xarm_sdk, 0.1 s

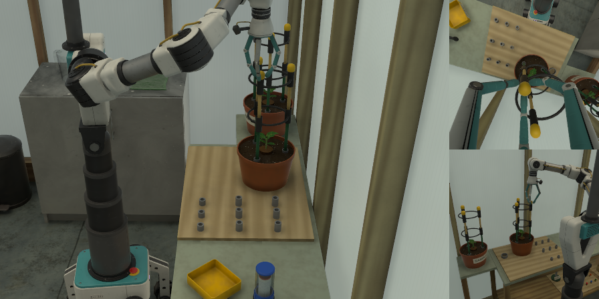R 572 -95 1269, 2 1 -100, 33 94 2, 28, tips 0 -19 198, 17 10 198, -20 11 198. Base. Camera 255 -1845 2074, 10 85 -52, 99 -11 0
arm.set_servo_cartesian([572.4, -94.8, 1268.9, 178.8, 1.0, 160.7])
arm.set_gripper_position(137)
arm.move_thumb(0.0, -19.0, 198.0)
arm.move_index(16.5, 10.0, 198.2)
arm.move_middle(-20.3, 11.2, 198.2)
base.move(0.0, 0.0, 0.0)

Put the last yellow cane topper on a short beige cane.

arm.set_servo_cartesian([571.4, -95.0, 1288.8, 178.7, 1.4, 160.7])
arm.set_gripper_position(286)
arm.move_thumb(0.0, -37.2, 199.1)
arm.move_index(32.1, 18.8, 199.3)
arm.move_middle(-34.8, 19.5, 199.3)
